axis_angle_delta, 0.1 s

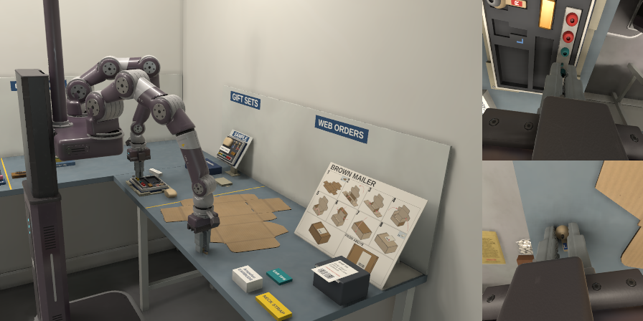R 269 -559 15, -1 0 -100, 99 16 -1, 17. L 281 107 67, 0 0 -100, -100 0 0, 7. Base. Camera -345 -1752 742, 51 81 -29, 85 -52 4

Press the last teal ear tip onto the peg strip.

right position: 0.0 0.0 0.0; gripper: 1.1
left position: 0.0 0.0 -0.3; rotation: -1.00 -0.04 0.04 0.1; gripper: 0.5
base: 0.0 0.0 0.0
